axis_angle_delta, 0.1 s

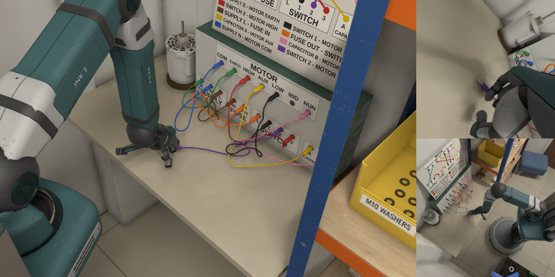R 540 -72 816, 5 -25 -97, 99 17 1, 12, tips 17 28 107, 17 66 108, 6 43 74. Base. Camera -256 -394 1717, 69 19 -70, 28 -96 1

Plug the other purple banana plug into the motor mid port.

position: 2.4 0.2 -0.4; rotation: -0.59 -0.13 0.80 10.0; gripper: 1.2; thumb: 0.0 -0.1 0.0; index: 0.0 0.1 0.0; middle: 0.0 0.1 0.1
base: 0.0 0.0 0.0
